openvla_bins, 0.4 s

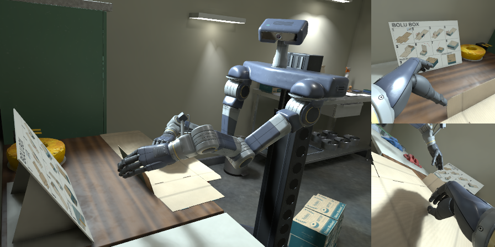R -95 161 1214, -21 93 -30, -17 -34 -93, 10, tips 15 34 123, 21 60 125, 4 60 125, -12 60 121, -28 63 109. L -147 135 914, -50 55 66, 84 12 53, 96, tips 20 11 124, 21 -105 124, 4 -107 126, -12 -107 122, -28 -104 102. Base. Camera 1358, 8 -95 -29

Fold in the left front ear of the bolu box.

128 128 128 128 128 128 75 128 129 129 128 128 128 128 128 128 128 128 128 128 128 128 108 167 132 128 124 127 255 128 128 128 128 128 128 128 128 128 128 128 128 128 128 128 128 128 128
